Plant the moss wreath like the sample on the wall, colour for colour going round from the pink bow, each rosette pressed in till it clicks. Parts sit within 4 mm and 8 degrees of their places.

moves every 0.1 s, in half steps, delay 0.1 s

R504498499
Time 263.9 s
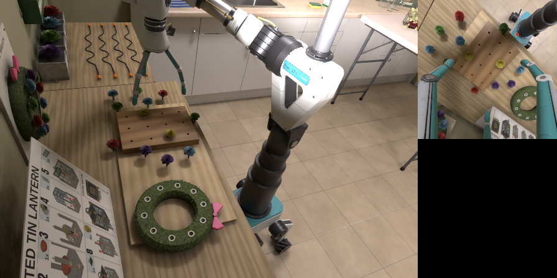C544 R475633447500600500550500414175t500404700i583548700m417548700e486574534

R509502502t500506500i495497500m505497500
R514508507t500512500i490494500m510494500
R525518518500498500500t500512500i490494500m510494500
R538528527500494500500t500511500i491495500m509495500
R551540538500490500500t500511500i490495500m510495500
R561548544500486500500t500511500i491495500m510495500
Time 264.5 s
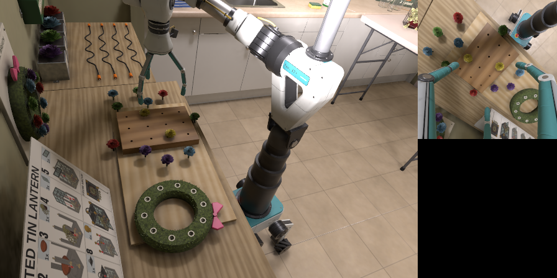C544 R478636450500600500551500414152t500418700i571541700m429541700e487576537

R567554549500484500500t500511500i491495500m509495500
R569556550500482500500t500511500i491494500m509494500
R572560551500482500500t500511500i491494500m509494500
R572560551500482500500t500511500i490494500m510494500e526536559
R572562551502482499500t500511500i490495500m510494500e526536557
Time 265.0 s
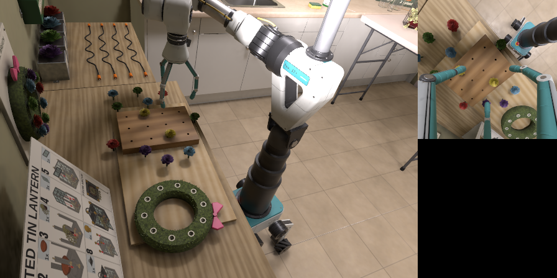C544 R491648460499600500561500421116t500437700i556532700m444532700e490583548

R570562552502480499500t500511500i490495500m510494500e527538555
R567562549501482498500t500511500i490494500m510494500e528538551
R562560546499482498500t500512500i490494500m510494500
R556556539499484498500t500512500i490494500m510494500
R548552533500486500500t500511500i490494500m511494500
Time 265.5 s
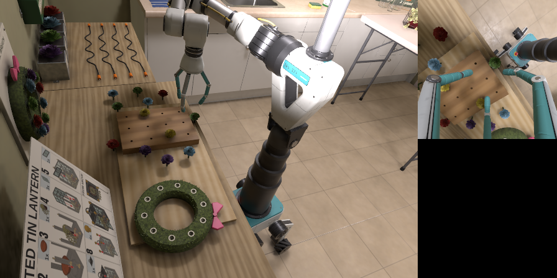C544 R505662471500600500571500429080t500455700i541523700m460523700e495590558

R540546527502490499500t500505500i495497500m505498500
R530540519500492500500t500503500i495497500m504498500
R522532513500494500500t500505499i495497499m505497499
R515524509t500510498i488493497m512493497
R509514504t500499500i499500500m500499500
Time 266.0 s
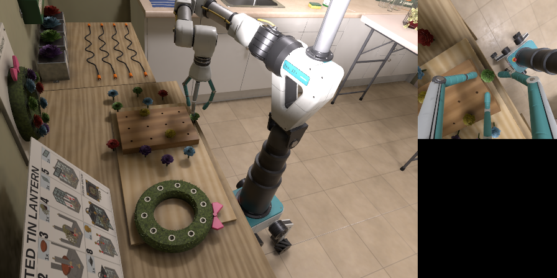C544 R513672477500600500576500435056t500466700i530517700m470517700e498595564

Ri503502501m496502501
Rt500494501
hold
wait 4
R503496497
hold
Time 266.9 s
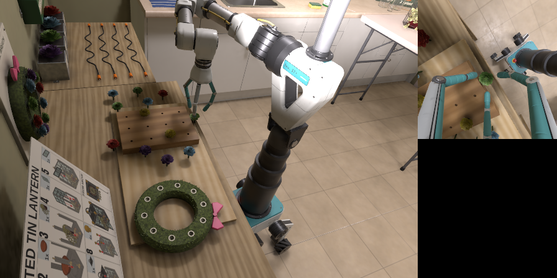C544 R513674477500600500577500436056t500466700i529517700m470517700e499596564

hold
hold
R505512497500502500500
R505526497
R505536497
R504534499t500503500i497498500m503499500
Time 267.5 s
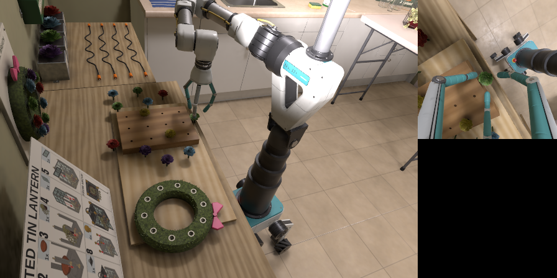C544 R514675477500600500576500435056t500466700i529517700m470517700e498597563

R504526499t500508500i493496500m508496500
Rt500512500i490494500m511494500
Rt500512500i489494500m511494500
Rt500502499i498499499m503497499
R504500499t500505497i495497497m509492496
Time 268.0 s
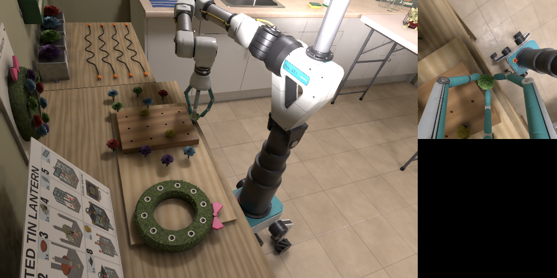C544 R514680477500600500576500435039t500474700i520512700m477515700e497598563

Rt500511496i488493495m516488494
Rt500509498i491495497m511491496
Rt500510498i491495498m512490496
Rt500511497i489494497m513489495
Rt500508498i493496498m510492497
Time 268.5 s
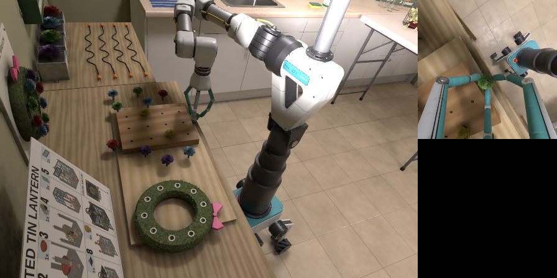C544 R514681477500600500576500435035t500475699i519511698m479513699e497598563

R501490498
R501478498
R503456487500494500500
R503434470500482500500e488466478
R504422445500468500500
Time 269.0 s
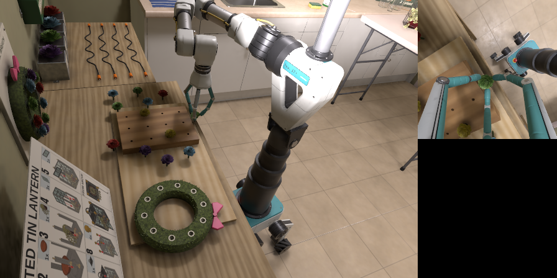C544 R514678476500600500577500436034t500475698i518511698m479512699e497597563

R502424421502460499500
R503438402502454499500
R502452390500454500500e449450385
R504466383498452501500
R506476381498452501500
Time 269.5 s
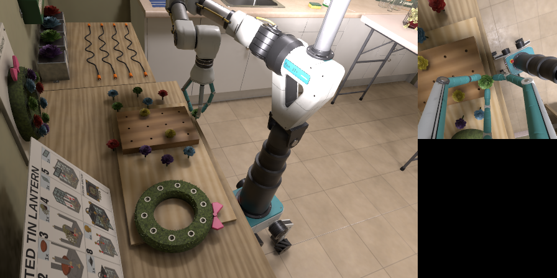C544 R514664460500600501591500459034t500476698i518511698m479512699e487586543

R505484379498452501500
R503492377498452501500
R503496379498452501500
R503498379498452501500e486494386
R505498379498452501500e494496384
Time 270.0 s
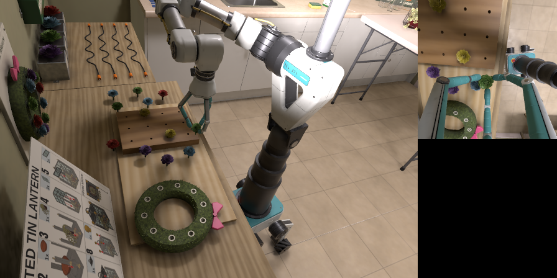C544 R514661435500600500600500493034t500476698i518511698m479512699e479581515

R505498379498454501500e499496388
R505498379498454501500e504504389
R503498379498452501500
R503498379498452501500
R503498379498452501500
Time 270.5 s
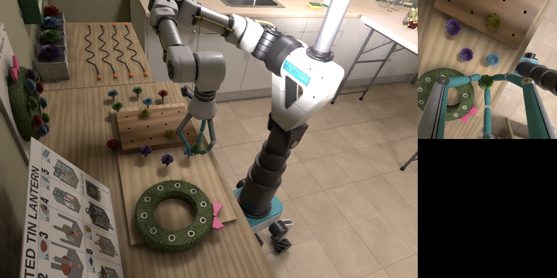C544 R514661409500600501596499528034t500476698i518511698m479512699e479580490

R503498377498452501500
R503500379499452502500
R503500379499452502500
R505500379498452501500
R505502379498452501500
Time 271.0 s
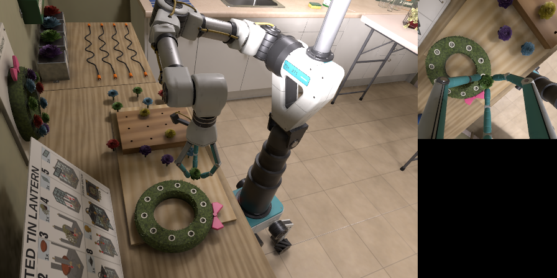C544 R514661383500600501580499560034t500476698i518511698m479512699e484583466

R503504379498452501500i493495498m510493497
R502506384498454501500t500509498i491494497m512492496
R504510391498458501500t500510497i489493496m514491495
R504512406499462502500t500511497i488493496m514491495
R504518422497468503500
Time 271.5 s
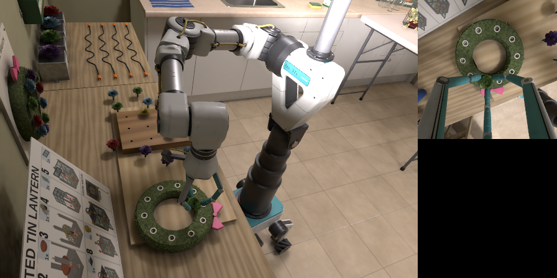C544 R514662358501600501556499583033t500476698i518510698m480512699e495588445

R502520444497478503500t500508498i491495497m511492496
R501520465498488501500t500506499i494496498m508494497
R502514483
R502508493498498501500
Ri493497498
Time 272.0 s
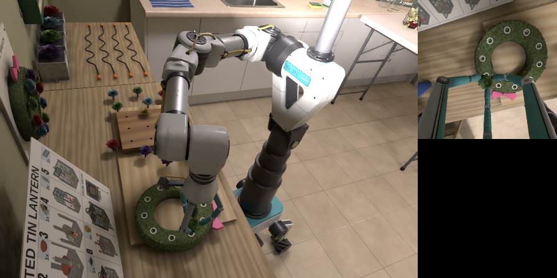C544 R514666347500600501542499591033t500475699i519510698m480512698e503592435

hold
hold
hold
Rm509491497
R502498501t500509498m510490497
Rt500511497i491495497m513488496
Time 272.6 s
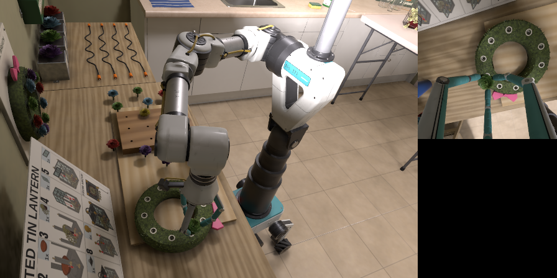C544 R514667346500600500542500591036t500474699i519511698m478514699e503592435

R502498501t500513497i490494497m515487495
R502498501t500513496i489493496m516486494
hold
Ri489493497
Rm516485494
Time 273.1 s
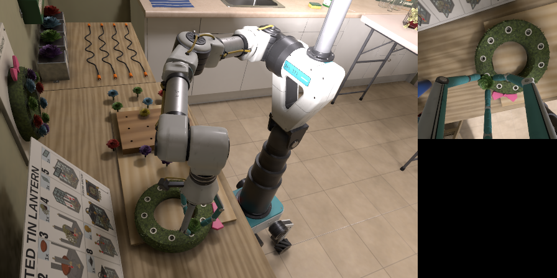C544 R514667347500600500542500591037t500474699i518511698m478514699e502592435

R503500503497500497500
R502502506489500490500
R500504508487500489500
R500504506
R503504503m515485494
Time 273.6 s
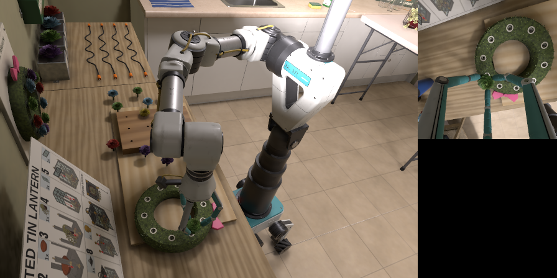C544 R514668347504600494542503591037t500473699i518511698m478514699e499593439

R504506501498500499500
R504510499
R502510499
R504512499
R504512499
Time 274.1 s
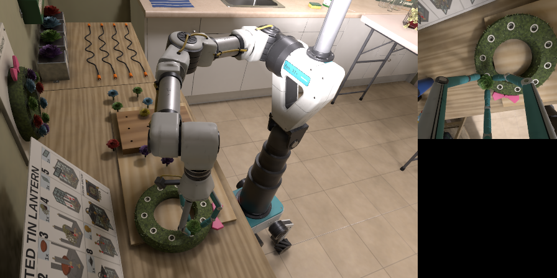C544 R514669347506600493542504591037t500473699i518511698m477513699e497595441

R504512499
R502510499
R504510499
R504512501i491494497m515484494
hold
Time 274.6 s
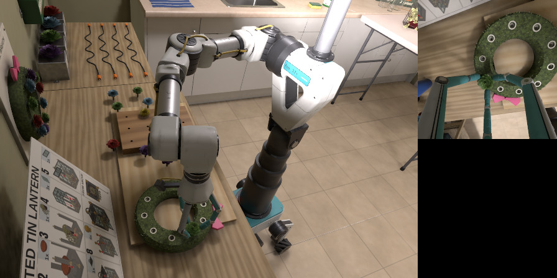C544 R514672347505600493542504591037t500473699i518510698m477513699e497596441

hold
hold
R504500499
hold
hold
R504508499
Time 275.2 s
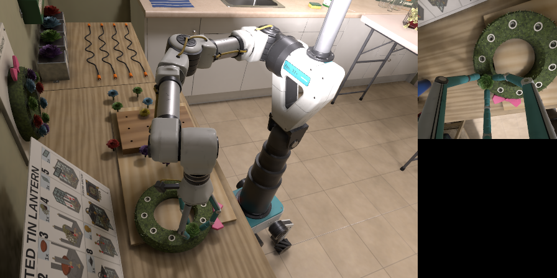C544 R514673347505600493542504591037t500472699i518510698m477512699e497597441

R504518499
R504522499
R504518499
R504514501
Ri492495498
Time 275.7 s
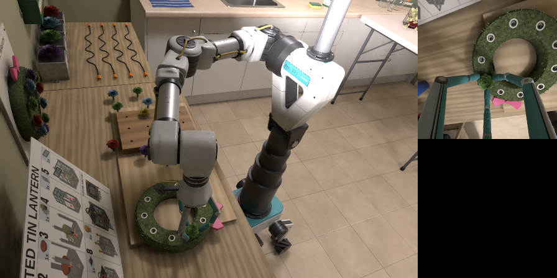C544 R514675347505600492542505591037t500472699i519510698m478512699e497598441

hold
hold
R506504498t500508499i496498499m507492498
R506494498t500500501i499500500m500500501
R506482498t500499500i501500500m499500500
R503470503502502501500t500499500i501501500m498501500
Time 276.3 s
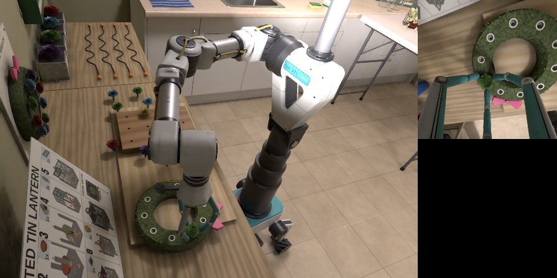C544 R514675347505600492542505591039t500470699i520510699m477513699e497598441

R494460531502512501500t500499499i501501499
R481458563502522501500t500498500i502501500m497502500
R467470594502534501500t500496500i508505501m495503500
R459482612504540501500i508505501m495503500e443474596
R458492621506544500500i506505501e446478601
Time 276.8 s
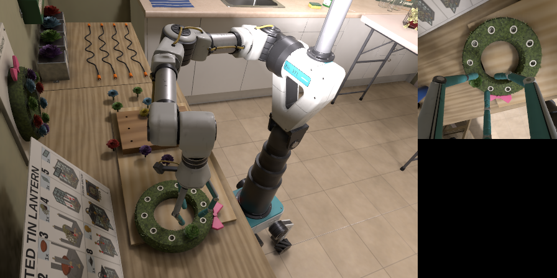C544 R511669358504600493554504584049t500467699i525513699m473515699e492593448

R458496623506544500500e451478606
R460498624506544500500
R460500622506544500500i501500500m500501501
R460500622508544500500i501500500
R459502620508544500500
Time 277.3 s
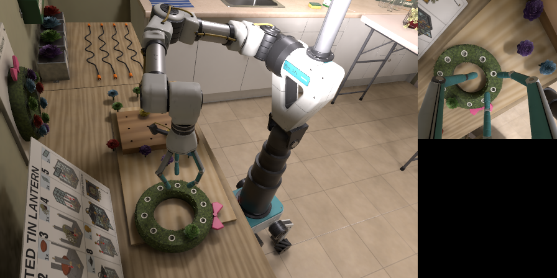C544 R501668384501600496578502563055t500466699i529517700m470517699e481589472

R463500611506542500500
R467502602506538500500
R473504584504530501500
R479506568504524501500
R487506545
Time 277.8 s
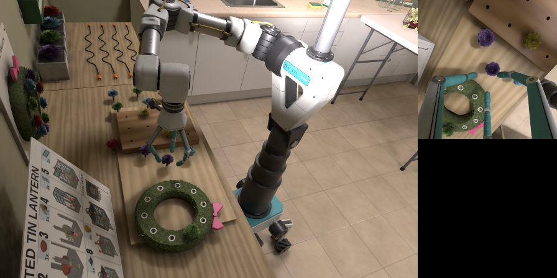C544 R493669406500600499592500539056t500466699i530517700m470517700e477588493

R493504529
R497502513502502499500
hold
R502500501
hold
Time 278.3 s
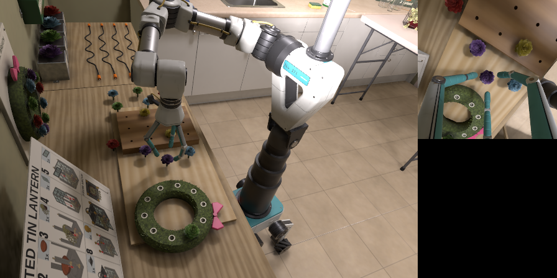C544 R491670412500600500594500534056t500466699i530517700m470517700e477588499

hold
R502514499501500502500
R503530497
R503540497
R503536497t500502501i497499500m503498500
R502524499t500507501i493496500m508495500
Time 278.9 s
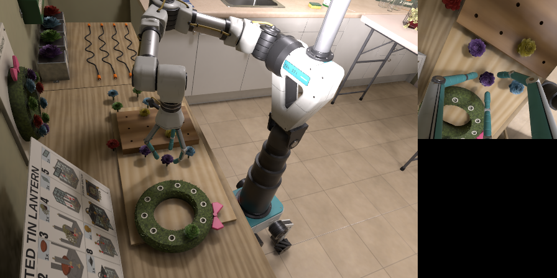C544 R491674412500600500594500534056t500466699i530517700m470517700e476590498

R502514499t500511500i490494500m511494500
Rt500513500i490494500m511494500
Rt500501499i499499499m502499499
Rt500505498i492495497m507495497
Rt500510496i486491494m514491494
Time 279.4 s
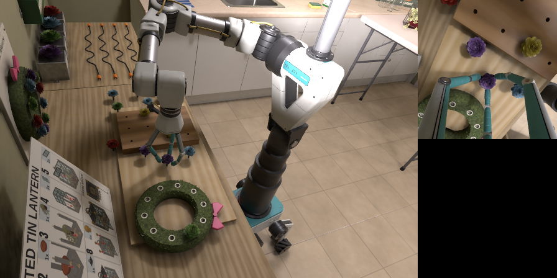C544 R491678412500600500594500534038t500475700i523513700m478513701e476592498

Rt500514496i483490494m517490494
hold
Rt500512497
Ri484491495
R504490499
R505476497e502484501
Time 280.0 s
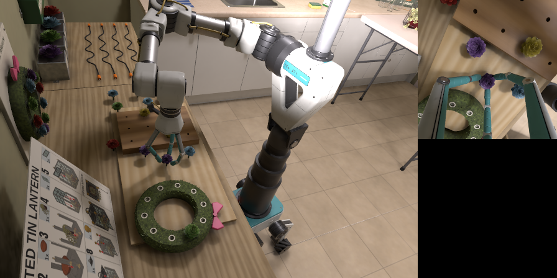C544 R491678412500600500594500534035t500476698i521512698m480512699e476592498

R514454482500506500500
R528434455500518500500
R545430426500530500500
R558440400500540500500
R569458385500542500500
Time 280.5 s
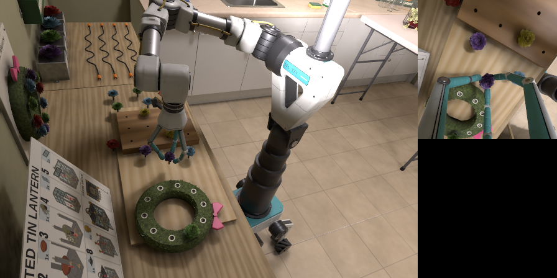C544 R494669406500600500596500527033t500477698i520511698m481511699e477586492

R573474377501544502500
R577488376501544502500i484493495
R577496376500544500500
R574500379498542501500e556496382
R569504385498540501500
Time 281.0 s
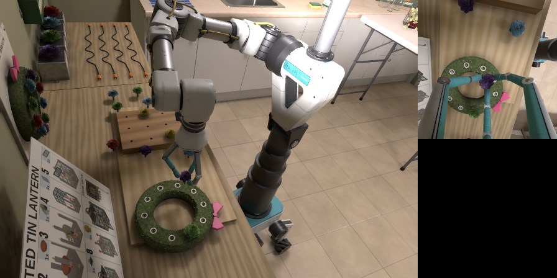C544 R509663381500600501600500495033t500477698i520512698m480511699e485583465

R560508397498536501500
R552512414498530501500
R539514438498522501500
R527514460i485491495m516493495
R515512479
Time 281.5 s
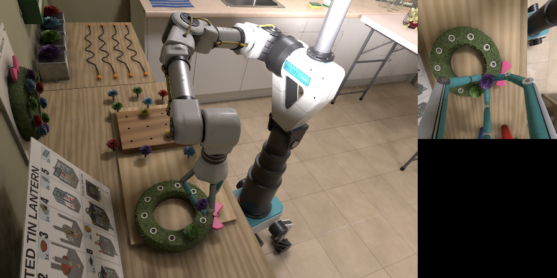C544 R521666360500600501595500470033t500477698i520512698m480511699e497584445

hold
hold
hold
hold
R502504499
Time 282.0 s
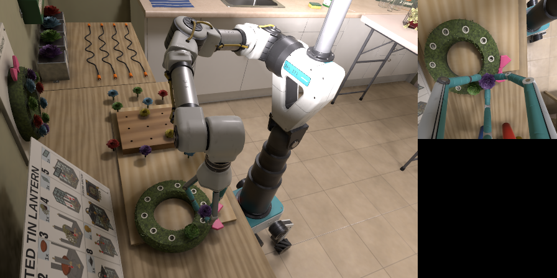C544 R522667357500600500595500468035t500476699i521512699m480512699e498585442

R502512499
R502520499
R502526499
R502528499
R504530499
